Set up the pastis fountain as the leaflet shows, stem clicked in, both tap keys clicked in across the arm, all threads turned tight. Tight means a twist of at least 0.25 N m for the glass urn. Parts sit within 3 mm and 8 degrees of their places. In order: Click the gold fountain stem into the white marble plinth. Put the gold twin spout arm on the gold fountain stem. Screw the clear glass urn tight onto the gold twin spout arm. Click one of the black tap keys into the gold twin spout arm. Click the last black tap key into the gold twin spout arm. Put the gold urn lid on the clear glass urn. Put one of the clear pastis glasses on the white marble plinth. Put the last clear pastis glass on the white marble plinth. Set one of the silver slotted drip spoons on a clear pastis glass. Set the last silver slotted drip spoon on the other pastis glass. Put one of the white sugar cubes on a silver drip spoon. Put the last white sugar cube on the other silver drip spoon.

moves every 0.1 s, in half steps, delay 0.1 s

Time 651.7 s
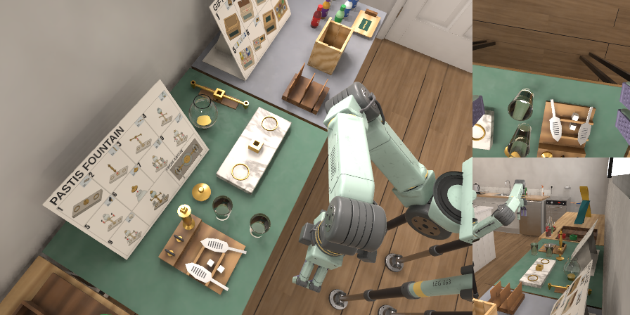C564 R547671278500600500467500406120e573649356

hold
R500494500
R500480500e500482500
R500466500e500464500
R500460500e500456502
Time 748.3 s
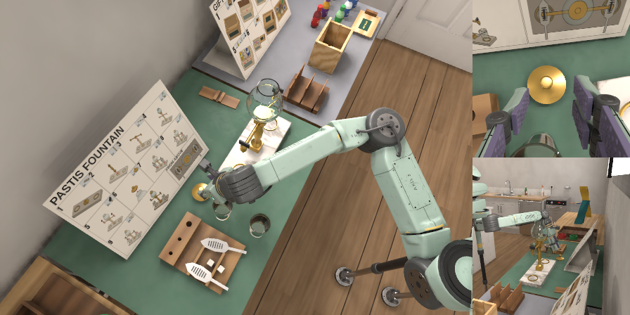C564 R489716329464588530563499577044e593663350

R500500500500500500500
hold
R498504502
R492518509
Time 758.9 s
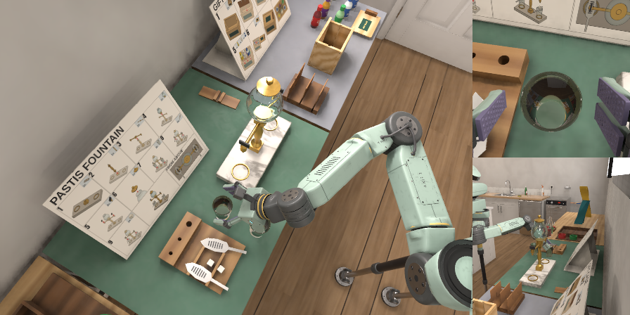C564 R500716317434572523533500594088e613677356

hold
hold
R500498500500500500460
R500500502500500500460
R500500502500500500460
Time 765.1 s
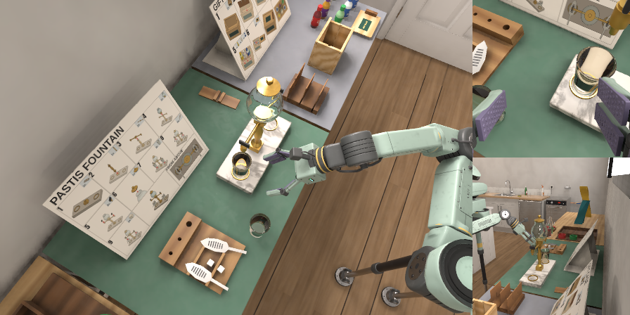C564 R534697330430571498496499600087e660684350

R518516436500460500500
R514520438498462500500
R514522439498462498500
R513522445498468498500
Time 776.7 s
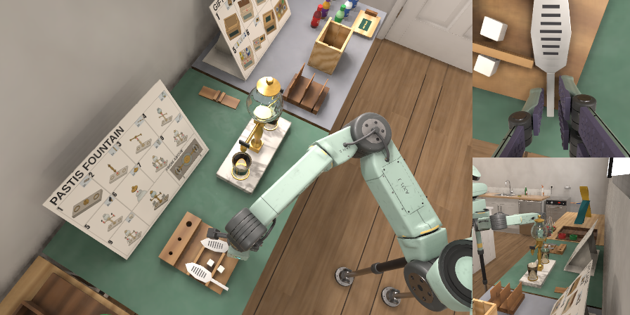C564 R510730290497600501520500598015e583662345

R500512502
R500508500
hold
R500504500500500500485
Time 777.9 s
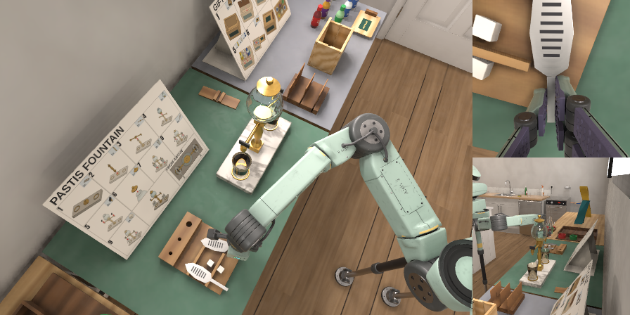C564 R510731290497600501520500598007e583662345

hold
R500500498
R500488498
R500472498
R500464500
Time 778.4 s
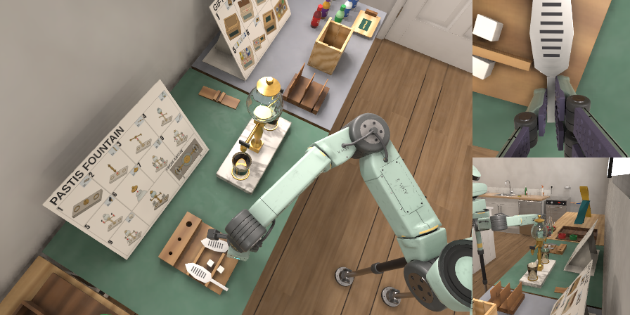C564 R510730290497600501520500598007e584661345

R500464502
R500478500
hold
hold
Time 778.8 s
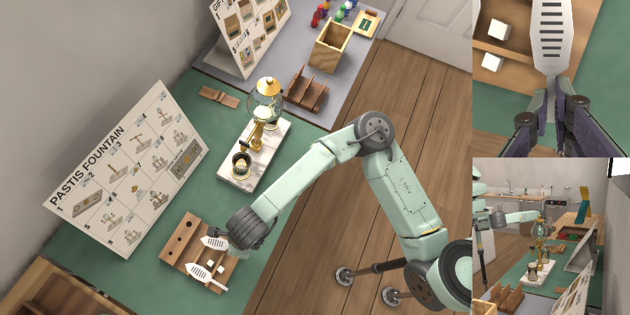C564 R510724290497600501520500598007e584659344

hold
R506484522500504500500
R514466543500506500500
R524450568498510502500
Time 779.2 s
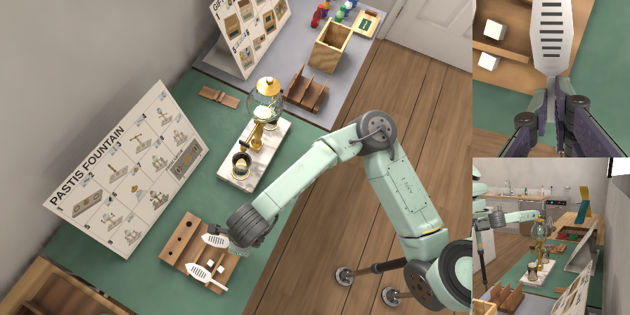C564 R512721294496600501522500597007e588657346

R529442583498512500500
R533440594498514500500
R533444596498516498500
R534452598498518498500
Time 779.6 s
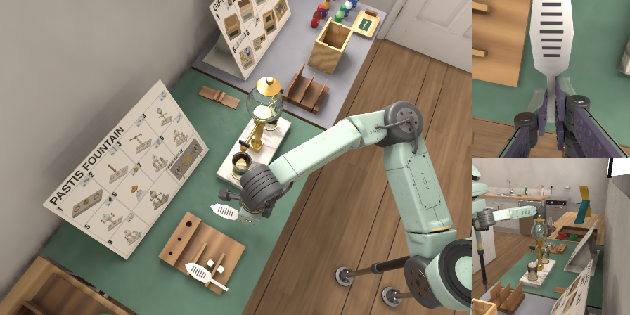C564 R518709313496600499532502595007e603654350

R533462602498518498500
R531476606498518500500
R527488605498516498500
R520498587500514498500
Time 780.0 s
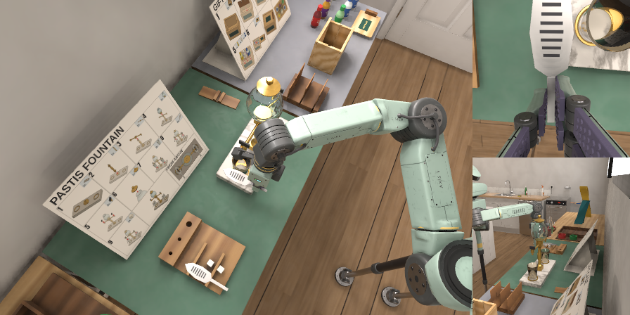C564 R525703335497600497544504590007e615653352

R513504561500510498500
R506504534
R502502513
hold
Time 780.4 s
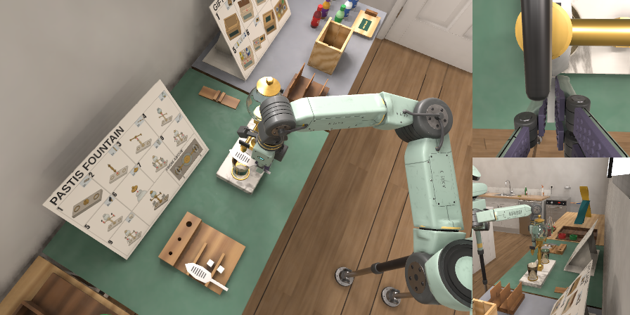C564 R527703343498600497548503588007e617654352

hold
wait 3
R498500498
hold
hold
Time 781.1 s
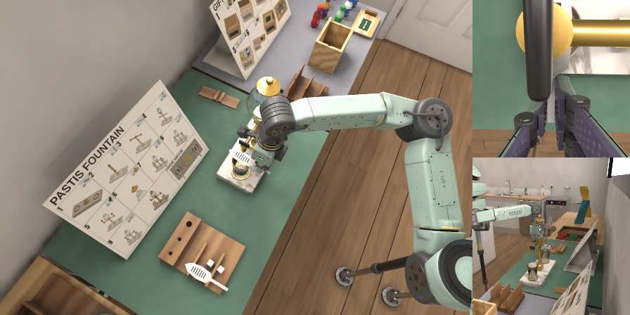C564 R526703343498600498548503588007e617654352

hold
R500508500
R502516500
R502520500
R500516500
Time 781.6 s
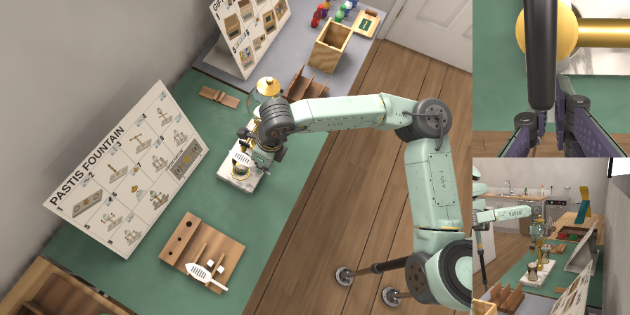C564 R527705343498600498548503588007e617655352

R500510500
hold
hold
R500500500500500500520
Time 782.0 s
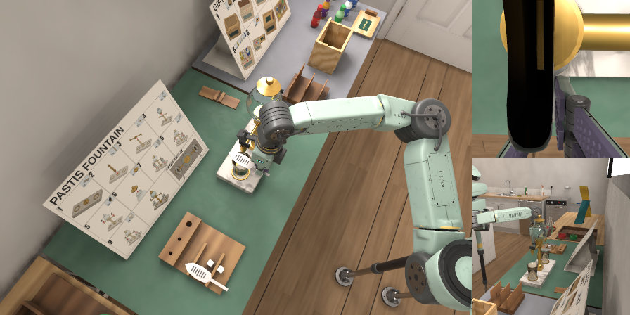C564 R527707343498600498548503588007e617656353

hold
hold
hold
hold
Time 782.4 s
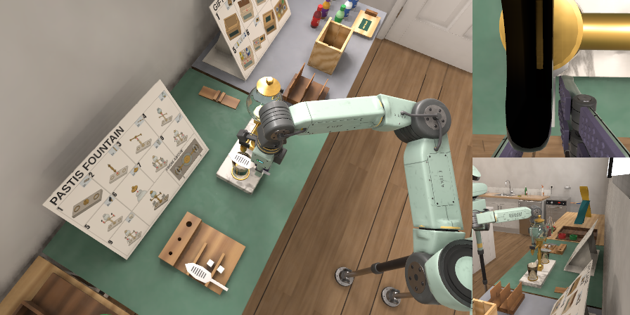C564 R527707343498600498548503588023e617656353

hold
R500496500500500500490
R500476498
R498452491e493486495
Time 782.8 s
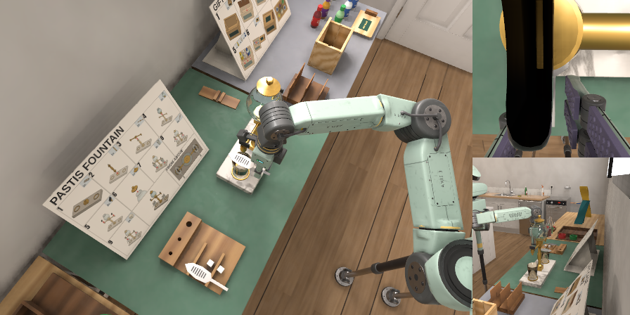C564 R527707343498600498548503588026e617655352

R491440464502500502500e486474489
R481440431503500505500e476466485
R473462407505500505500
R471486399505500505500
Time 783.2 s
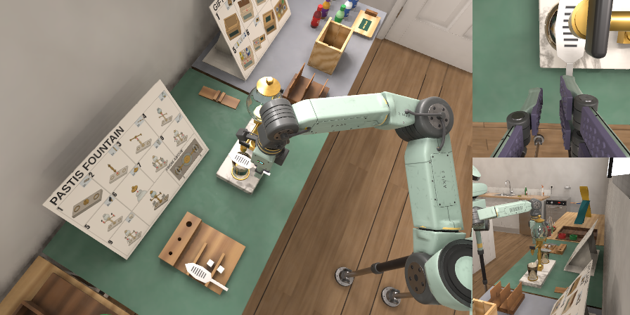C564 R524695333495600499548503588017e613649350

R466506392503500505500e444512495
R465518394503500507500e438520496
R465530396503500507500e437508488
R468534400503500505500e436500482
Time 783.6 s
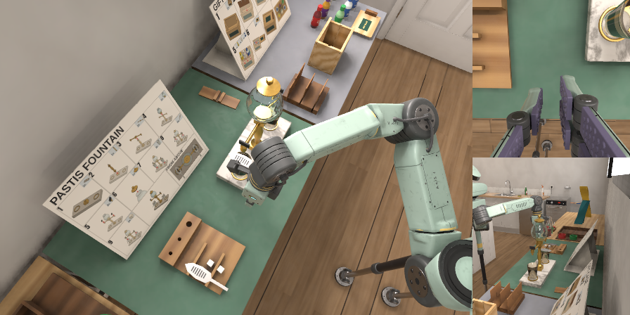C564 R517696311491600503548502588017e601650348

R467538398503500505500e421528485
R466542400501500504500e418532480
R466546402501500504500e422518471
R466544402503500507500e426506463
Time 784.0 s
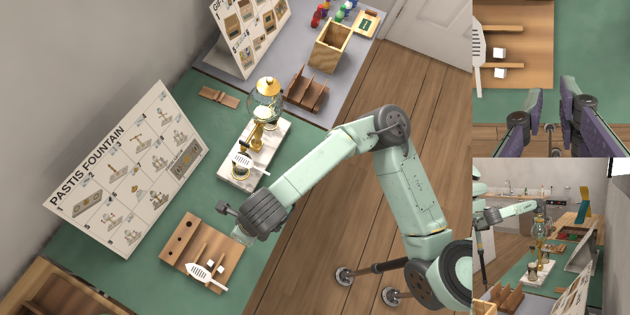C564 R510705290489599505548501588017e584654343

R466544402
R467544406501502504500
R474536426
R482526446502500502500
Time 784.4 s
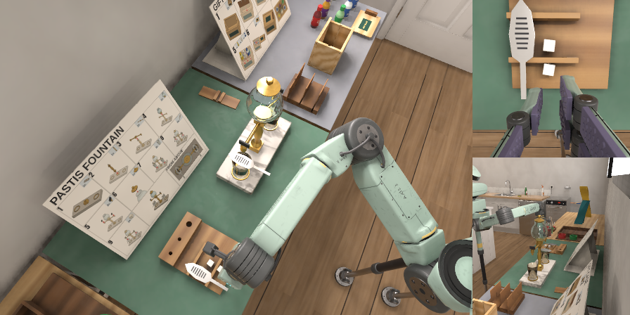C564 R503714270486599507549501587017e569655333

R491512474
R496504491
R498500500498500502500
hold
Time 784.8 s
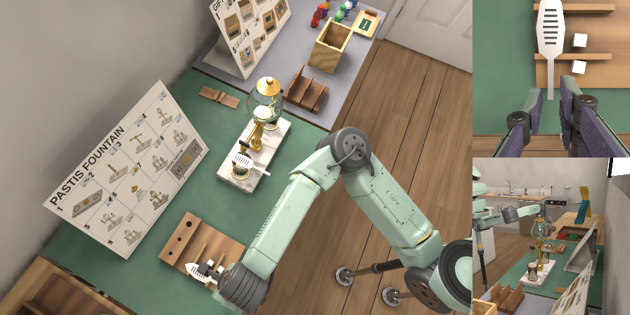C564 R501717265485599508549500587017e566655331

R500502500
R498518502
R495538503
R493548503
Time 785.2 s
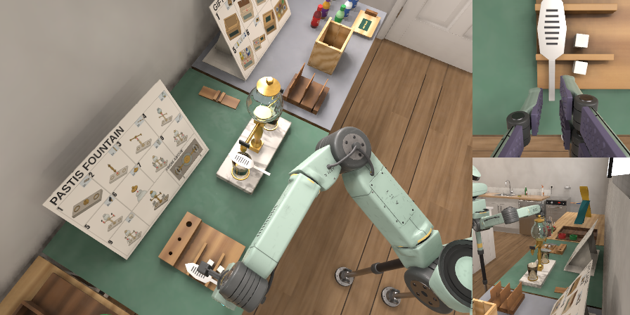C564 R501719265485599507549501587017e566657331

R493546503
R495536503
R498526502
R498514500
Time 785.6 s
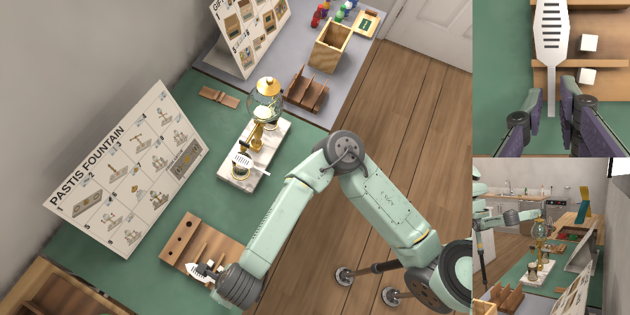C564 R500728265485599507549501587017e565661332

hold
hold
R500500502500500500483
hold
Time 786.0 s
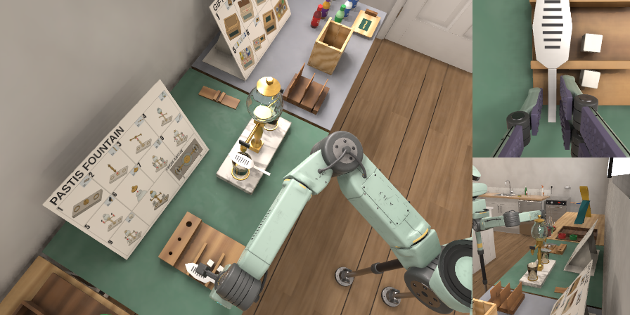C564 R499729265485599507548501587017e564661332

R500500500
hold
hold
hold
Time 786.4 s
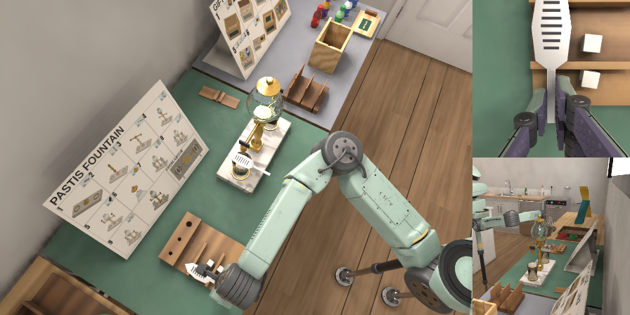C564 R499729265485599507548501587007e564661332

hold
hold
R500498500
R500484500
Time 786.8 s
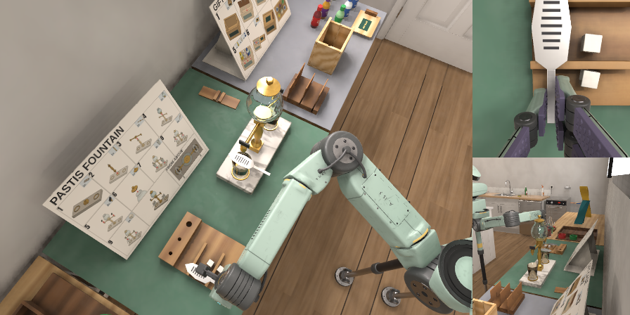C564 R499729265485599507548501587007e564661332

R500470500
R500464502
R500468500
R500480500
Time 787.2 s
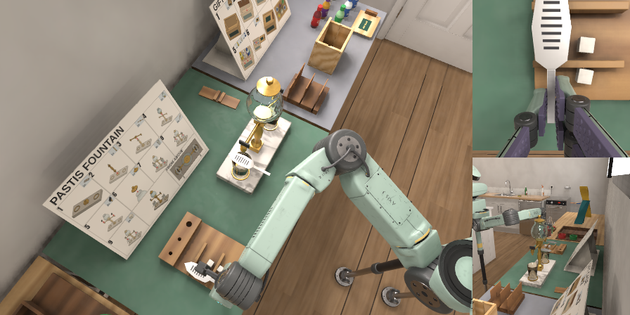C564 R499722265485599507548501587007e565658331

hold
hold
hold
R517490519
R535480539502500502500
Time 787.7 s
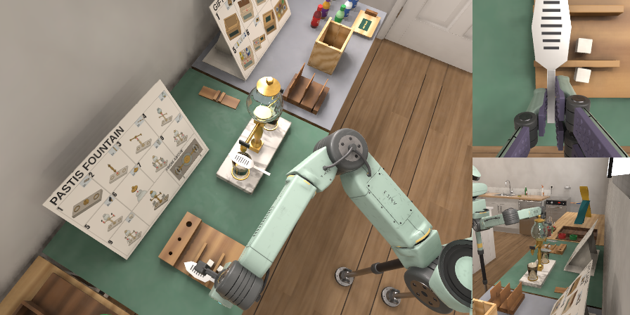C564 R499721266485599507548501587007e567657332

R553466561502502502500
R565460574504502501500e584484551
R570456581
R568458580
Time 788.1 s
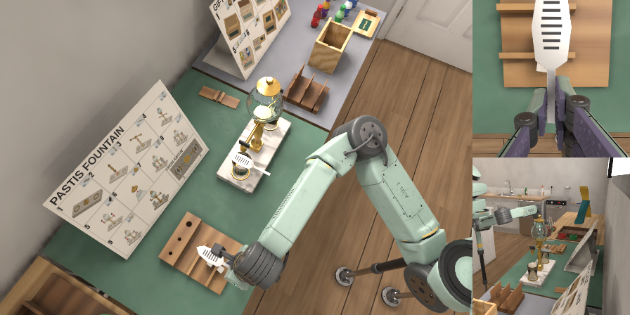C564 R511714279483598509549501587007e584654342

R567462588
R566470592502500498500
R561476595
R559478597
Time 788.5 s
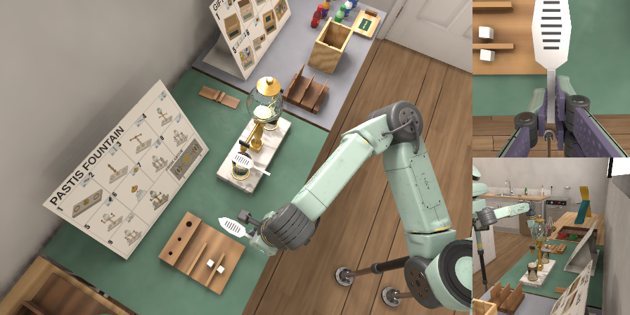C564 R525707297483598510549500587007e607654350

R558482599e604524520
R558484599e599526513
R556486598e594530508
R556486600
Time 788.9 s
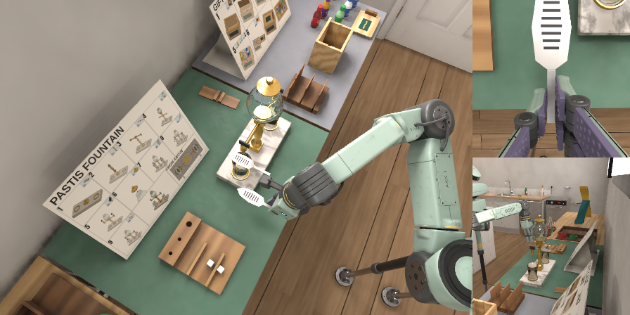C564 R537703318483598510549500587007e628659354

R558488603
R556488600
R554492600
R553494604
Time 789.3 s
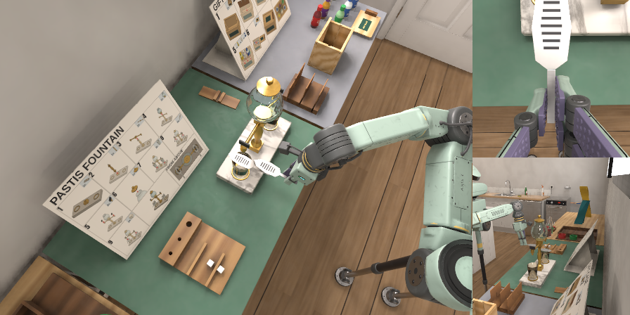C564 R549700338483598510549500587007e646665352

R551494605500500498500
R545496604
R532500610
R511506610
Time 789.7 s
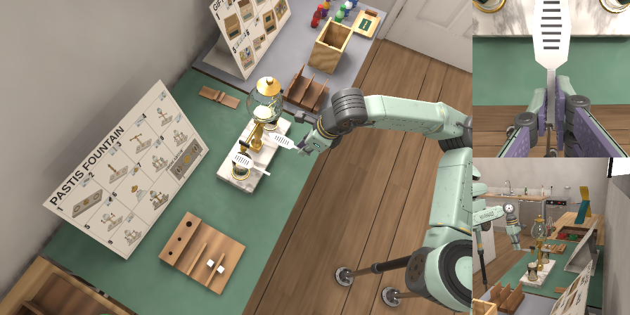C564 R559699361484598509549500587007e655669350

R489512610500500498500
R470516602500498498500
R462516582
R465512556502500500500
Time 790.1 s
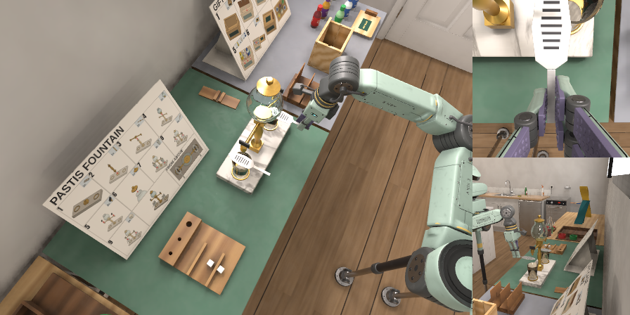C564 R557702383485599507548501588007e647670353

R478504528
R490502508
hold
hold
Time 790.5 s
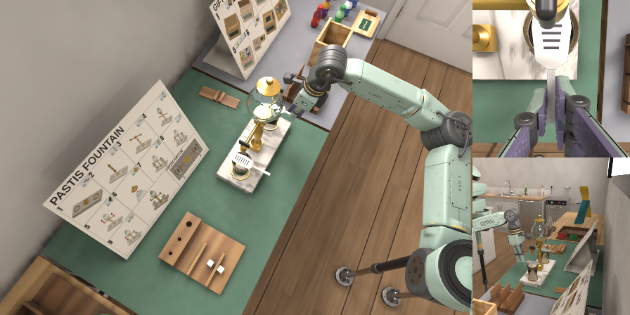C564 R553703388485599508548500588007e644670354

R498506498
R498510498500500502500
R500514498
R500514500
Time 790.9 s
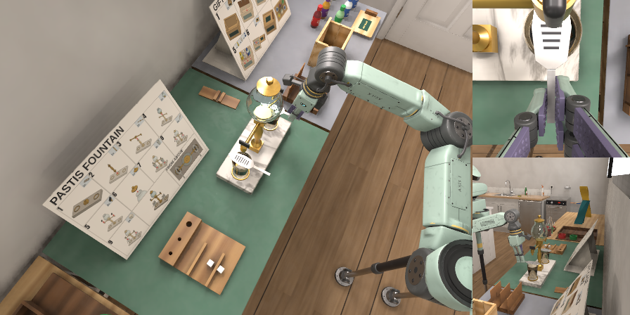C564 R553705388484598508548500588007e644671354

R500512500
R500510500
R500506500
hold
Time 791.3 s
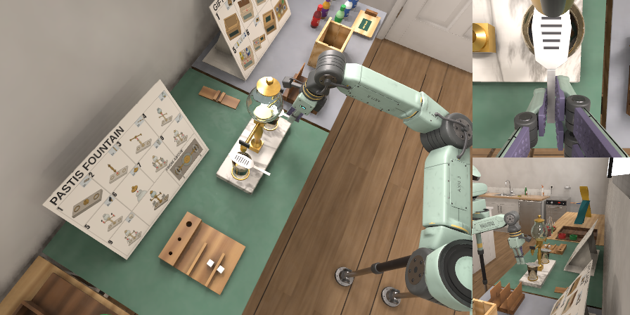C564 R553707388484598508548500588007e645672354

hold
hold
R500502500500500500520
hold
hold
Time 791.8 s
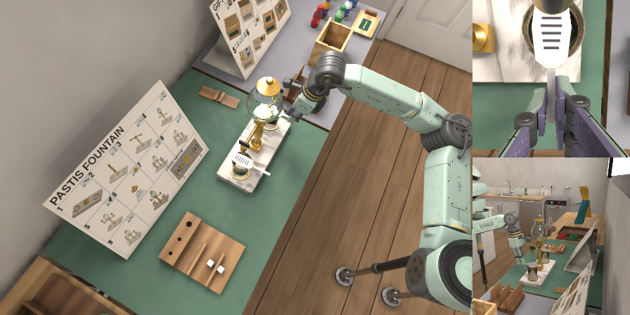C564 R553707388484598508548501588012e645672354

hold
hold
hold
R500496498
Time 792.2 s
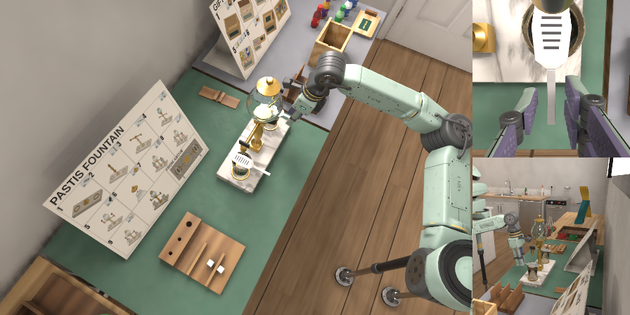C564 R553707388484598508548501588027e645672354

R505476495500496500500
R510456488498492498500
R519446475495482495500
R526450460491470492507e510454488
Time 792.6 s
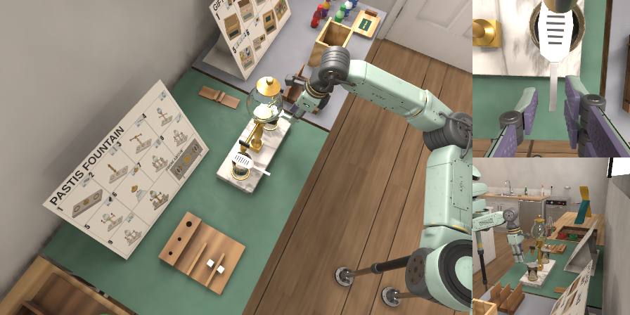C564 R555700385485599506542501591027e645669353

R529456455491464492500e518436481
R529462453491462492500e518444481
R525466454489462492500e506468489
R521472453489462492500e502472490
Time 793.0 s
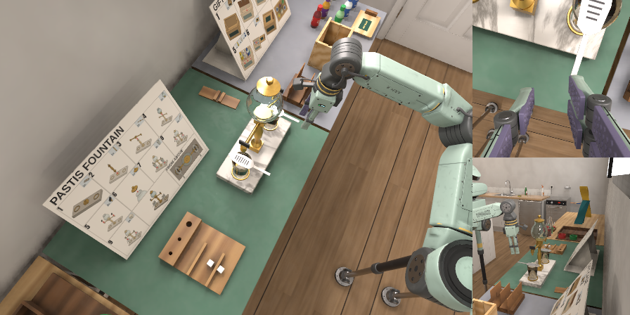C564 R561691375490599497517505598034e649658350

R515474452489462492500e500466488
R511478451489462494500e495474493
R503484452489462494500
R496490448489462494500
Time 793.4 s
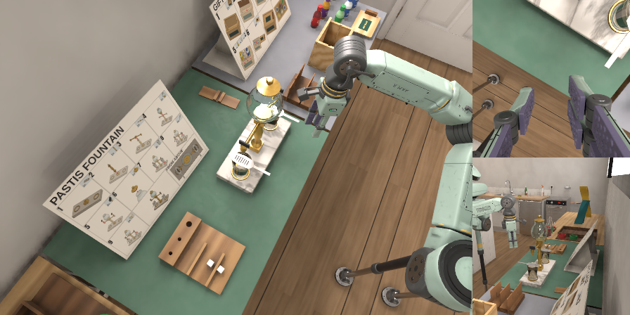C564 R564687365497599488490512599034e648653348

R490494447489462494500e479496504
R485496448489462496500e476478497
R482498448489462496500e469480500
R476502446489464496500e464496507
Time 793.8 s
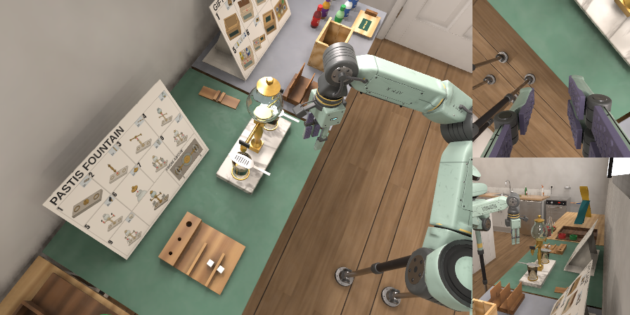C564 R561686354505598481464520591034e643651349

R470506445488462498500
R469508449488464498500
R465508449486462497500
R465510449486464497500e450498505
